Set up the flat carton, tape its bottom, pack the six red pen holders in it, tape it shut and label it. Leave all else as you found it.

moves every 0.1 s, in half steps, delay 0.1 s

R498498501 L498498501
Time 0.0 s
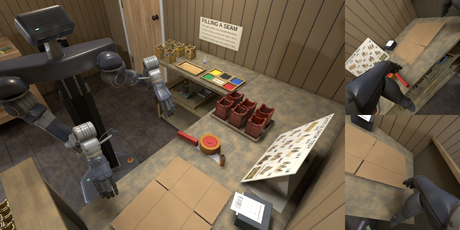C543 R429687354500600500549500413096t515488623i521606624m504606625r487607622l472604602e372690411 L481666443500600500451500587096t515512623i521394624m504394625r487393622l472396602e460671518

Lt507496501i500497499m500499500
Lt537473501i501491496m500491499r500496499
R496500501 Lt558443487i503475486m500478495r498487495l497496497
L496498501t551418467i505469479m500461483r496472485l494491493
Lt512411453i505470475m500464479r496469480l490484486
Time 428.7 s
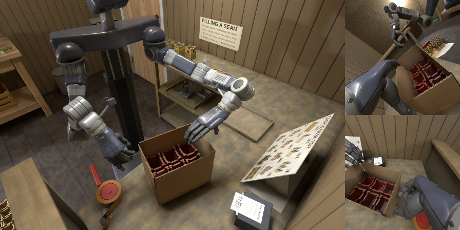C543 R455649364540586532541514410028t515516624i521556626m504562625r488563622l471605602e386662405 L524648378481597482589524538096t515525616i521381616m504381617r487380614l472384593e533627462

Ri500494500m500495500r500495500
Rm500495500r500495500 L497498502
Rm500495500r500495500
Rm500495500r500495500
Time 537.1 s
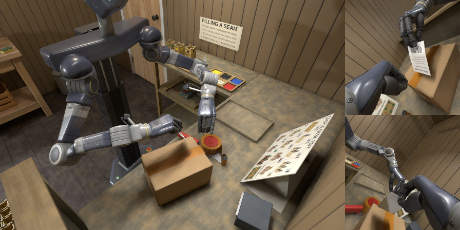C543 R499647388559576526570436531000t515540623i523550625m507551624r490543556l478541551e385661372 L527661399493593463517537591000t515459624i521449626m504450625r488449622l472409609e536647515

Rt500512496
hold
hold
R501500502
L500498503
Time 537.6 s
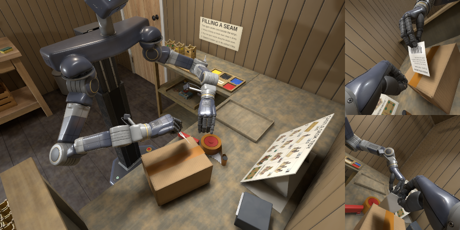C543 R500647388559577526570436531000t515540623i523550625m507551624r490543556l478541551e385661371 L527661399493593463517537591000t515459624i521449626m504450625r488449622l472409609e536647515

hold
hold
hold
R498506501 L494502499
R498512501501498502500 L488504496
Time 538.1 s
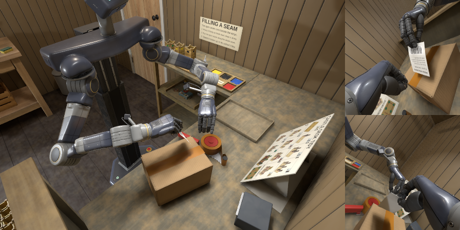C543 R500648388559577526570436531000t515540623i523550625m507551624r490543556l478541551e385661372 L527661399493593463517537591000t515459624i521449626m504450625r488449622l472409609e536647515

R499522498503498500500 L480506492
R499530498503498500500 L476510490
R499534498504496499500 L470512489e501502487
R496536498504496499500 L470512489e502500489
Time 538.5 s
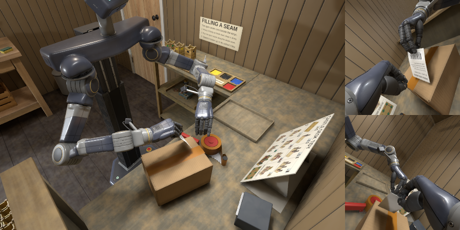C543 R500653387558576529570435531000t515540623i523550625m507551624r490543556l478541551e385664374 L523663397493593463517537591000t515459624i521449626m504450625r488449622l472409609e536648514

R489534495504498495500 L469512487
R481532494506498491500 L469512487
R474530491509498484500t501514495 L469512487
R473530490509500481500e490538558 L469512487
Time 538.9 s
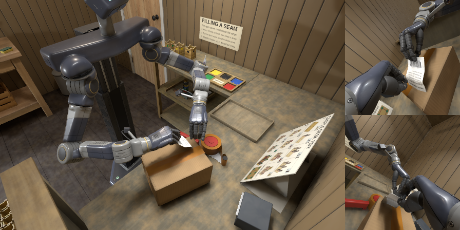C543 R497661386563570534564429529000t515539624i523549625m507550623r490543556l478541551e383673385 L516666393493593463517537591000t515459624i521449626m504450625r488449622l472409609e536649510

R473530490508500480500 L469512487
R473532490510500479500 L472514488
R477534492510500476500 L473516490
R478534493508500477500 L476516490
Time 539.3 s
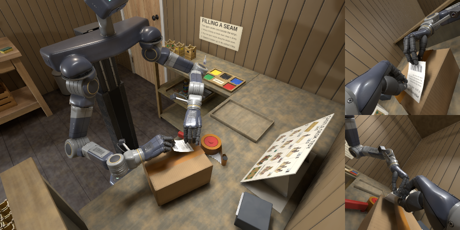C543 R492668383574556539551417523000t515539624i523549624m507550623r490543556l478541551e383681399 L510670390493593463517537591000t515459624i521449626m504450625r488449622l472409609e534652506

R482532495508500480500 L478518493
R488528496507498483500 L482520495
R492520499505498489500 L489522498
R494512499504500495500 L494522499
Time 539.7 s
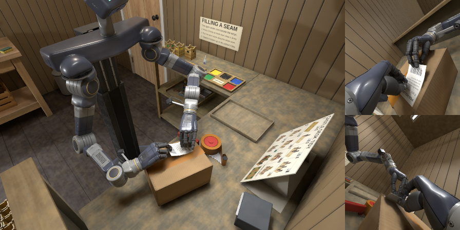C543 R489673382580543542540410518000t515539624i523549624m507550623r490543556l478541551e386684406 L506674389493593463517537591000t515459624i521449626m504450625r488449622l472409609e533654505

L497520502e497504502
R498500501500500500500 L498516501
L500512503t501495498i499505498
L498512501t502489496i499508497m500503499l501501500
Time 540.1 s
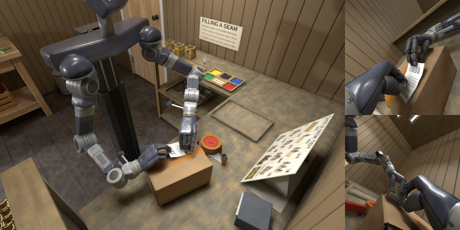C543 R489674382580542542539409517000t515539624i523550625m507550623r490543556l478541551e386684407 L506677389493592463517538591000t515457623i521448626m504450625r488449622l472409609e532655506

Lt502486494i499511496m500504498
hold
L500508500t502488495i499510496l500502500
Lt502489495
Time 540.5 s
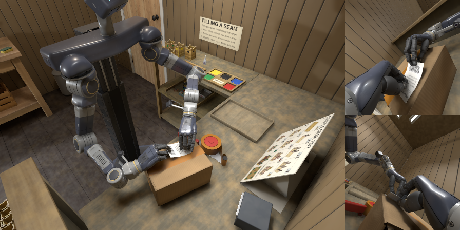C543 R489674382580542542539409517000t515539624i523550625m507550623r490543556l478541551e386684407 L506677389493593463517538591000t515455622i522448626m504450625r488449622l473411609e532655506

hold
Rt502514495m499495498 Lt501490495i499509496l500502500
hold
hold
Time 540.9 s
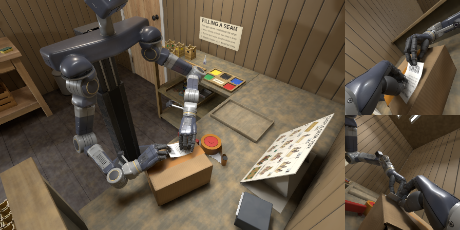C543 R489674382580542542539409517000t515539624i523550625m506550623r490543556l478541551e386684407 L506677389493593463517538591000t515455622i522448626m504450625r488449622l472414609e532655506

Rt502511496i499494498m499496498 Ll500501500
Rt500504499i500498499m500499499 Lt502490496i498510496l500502500
Rt500499500i500501500m500501500
Rt500498500i500502500m501502500 Lt502489496
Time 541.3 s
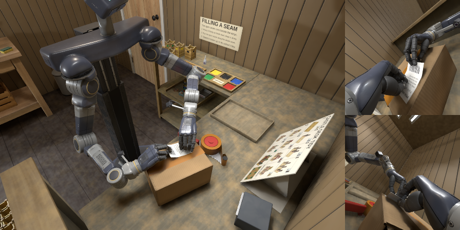C543 R489674382580542542539409517000t515538624i523550625m506550623r490543556l478541551e386684407 L506677389493593463517538591000t515454622i522448626m504450625r488449622l472416609e532655506

Rt500496500i500503500m500503500 Ll500501500
Rt500495500i500505500m500505500 Ll500501500
Rt500492500i500509500m500509501r500498503l500499501 Li498511496
Rt500492500i500509500m500508501r500499503l501498505 Lt502489496l500501500
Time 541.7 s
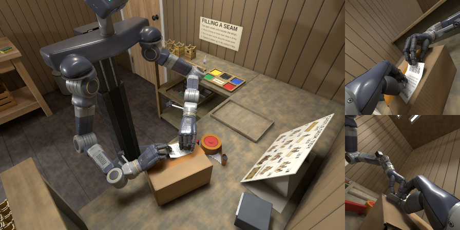C543 R489674382580542542539409517005t515534624i523554625m506554623r490543556l478541551e386684407 L506677389493593463517538591000t515454622i522448626m504450625r488449622l472417609e532655506

Rt500493500m500506501r500498507l500499504 Ll500501500
Ri500503501m500503501r500499504 Ll500501500
R498498501t500497501l500500502 Ll500501500
Rr500500502 Ll500501500
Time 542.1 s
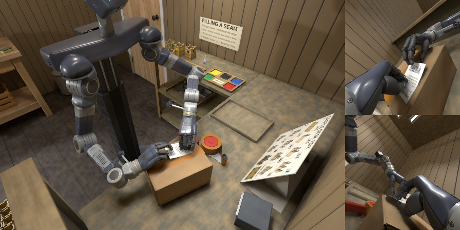C543 R489674382580542542539410517018t515528624i523562625m506562625r490541562l478540556e386684407 L506677389493593463517538591000t515454622i522448626m504450625r488449622l472418609e532655506

R498498501 Ll500501500
R498496501r500500502l501500502 Ll500501500
Rt501499500r500500502 Ll500502500
R498496501t501500500
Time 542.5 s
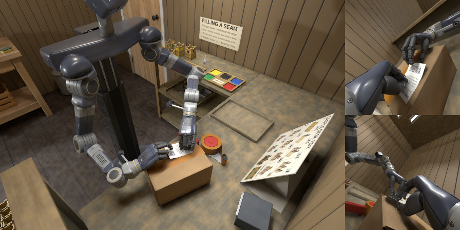C543 R489673382580543542539410517020t514526625i523562626m506562625r490541564l479540558e386684407 L506677389493593463517538591000t515454622i522448626m504450625r488449622l472420609e532655506

R498494501t501501500l500500501
R497494500t501502500r500499501 Ll500502500
R496494498l500499501
R490494497t501503500e493496493
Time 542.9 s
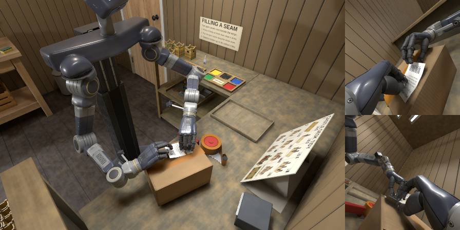C543 R489672382580542542539410517020t515527625i523562626m506562625r490540566l479539559e386684406 L506677389493593463517538591000t515453622i522448626m504450625r488449622l472422609e532656505

R484494494 Ll500502500
R473492490
R466488487t500503499
R457482484498500504500 Ll500502500
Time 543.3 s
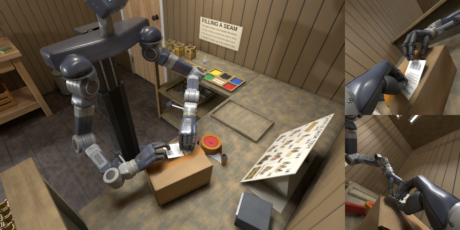C543 R485671380580542542539409517018t516529625i523562626m506562625r490540566l479539559e384683407 L506677389492593463517538591000t515453622i522448626m504450625r488449622l472424609e532656505

R446476479497500507500
R436466474495500511500e467486484 L500502503
R433462474494498512500e460480474 L498498501l500501500
R446468479495498511500e467482477 L496490501l500501500
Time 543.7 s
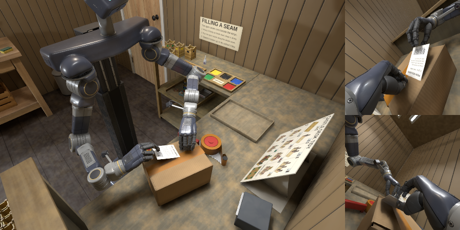C543 R472665374577549540545413520016t516531624i523562626m506562625r490540566l479539559e378681404 L506677389493593463517538591000t514453622i522448626m504450625r488449622l472425609e532655505

R462476485497500507500t499500500e479486483 L493480500l501501500
R478484493498500504500 L485476496l501502500
Rt499499500 L474480491
R498498501 L468490489l500501500
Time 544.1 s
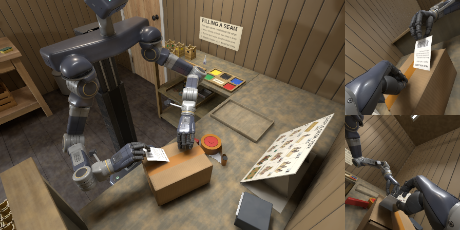C543 R466661372575553539548415522016t515531624i523562626m506562625r490540566l479539559e375679402 L503673387493593463517537591000t514454622i522448626m504450625r488449622l473427609e533654502

L468502489l500501500
Rt500499500 L477514492
L486520498t501497498i498506497m500502499
L493520500t501503500i499503499m500501500
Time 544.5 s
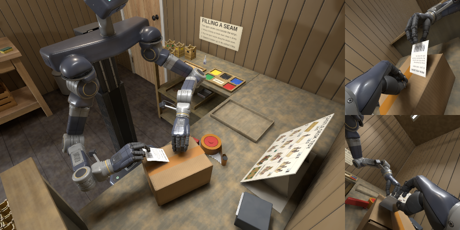C543 R466662371575553539548415522017t515529624i523562626m506562625r490540566l479539559e375679402 L498676385493593463517537591000t514454623i522448626m504450625r488449622l473428609e531657499

L497516502m501500500
L500510503t501501500m501500500
Lt501496499i499506498m500502499
L498508501t501490496i499509496m500504498l500501500
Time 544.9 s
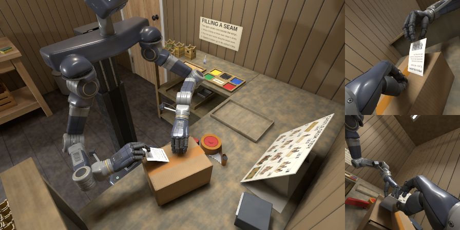C543 R466661372575553539548415522018t515529624i523562626m506562625r490540566l479539559e375679402 L497677385493593463517538591000t514455622i522448626m504450625r488449622l473428609e530658500

Rt501500501 Li499510496
L498504501t502490495i499509496
L498498501
L497490500t502490496l500501500
L493480500
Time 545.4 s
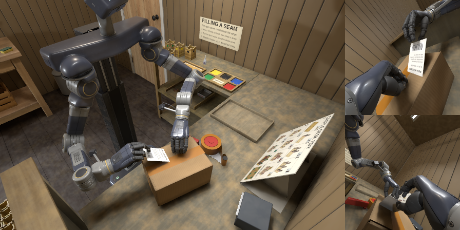C543 R466662371575553539548415522018t515529625i523562626m506562625r490540566l479539559e375679402 L497677385493593463517537591000t514454621i523449625m504450625r488449622l473429609e530657499

R498498504t500500499 L483476497i498509496
L475478493e504490478
L470490489t502489496i498510496l500501500e499494474
L468502489
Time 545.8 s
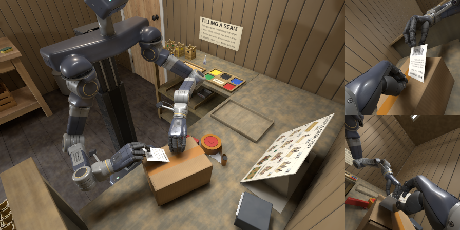C543 R466662372575553539548415522018t515529624i523562626m506562625r490540566l479539559e375679402 L493673383493593463517537591000t514454621i522449625m504450625r488449622l472429609e531656495

L474514491
L485520496t501498499i498505498m500502499
L493518500t501503501i499502499m500501500
L500516503m500501500
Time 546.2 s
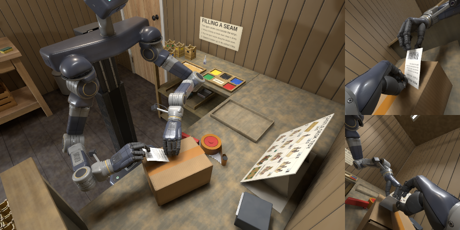C543 R466662372575553539548415522018t515529624i523562626m506562625r490540566l479539559e375679402 L489676381493593463517537591000t514454622i522448626m504450625r488449622l472430609e528658493

Rt499501500 L502512503m500500499
Lt500499499i499504499m500501499
Lt501494497i499508497m500503498
Lt502490496i498511496m501504498l500501500
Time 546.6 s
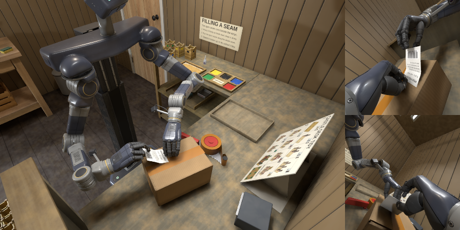C543 R466662372575553539548415522018t515529624i523562626m506562625r490540566l479539559e375679402 L489678381493593463517538591000t515454622i522447626m503450625r488449622l472430609e528659493

hold
Lt502490496
Lt502490497i498510496
Ll500501500
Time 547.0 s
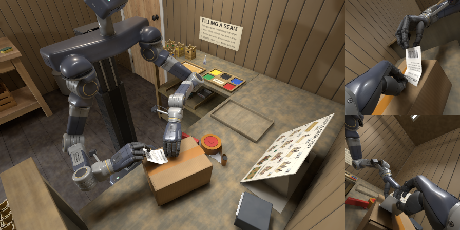C543 R466662372575553539548415522017t514530624i523562626m506562625r490540566l479539559e375679402 L489678381493593463517538591000t514453621i522448626m504450625r488449622l472431609e528659493

Rt501500500
L498506501m500504498
Ll501501500
Lt503490496
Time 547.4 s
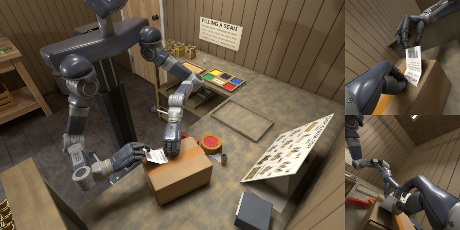C543 R466662372575553539548415522017t515530624i523562626m506562625r490540566l479539559e375679402 L489678381493593463517538591000t514453622i521448626m504450625r488449622l472432609e528659493

hold
Rt500494500i500505500m500505500 Lt503491497
R498496501t500484500i500514500m500514500 L498498501t502507502i500496501m500490503r499493502l500495500
R497494500t500472499i500521500m500521500 L498490501t501534506i501474504m499464505r496464504l498477499
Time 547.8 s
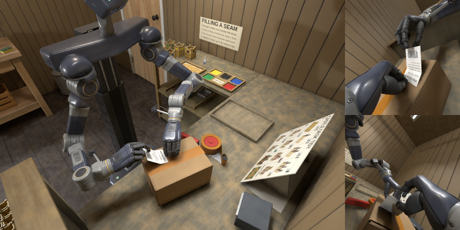C543 R466662372575553539548415522022t515527624i523564626m506564625r490540566l479539559e375679402 L489678381493593463517538591000t514452622i521448626m504450625r488449622l473432609e528659493

R496490501500500503500t500465497i500524500m500524500 L501476502t499548504i501453500m498453502r497453501l499467495
R495486503t501464495i500527499m500526500 L501466504t499555499i499459499m501456498r500460499l500475495
R496484501498500504500t503473494i500524498m500524500 L502466506t501552492i499474496r502476496
R496484501498500504500t500484496 L507464507t503539488i499487496m502488497r503487497l501494497e515476494
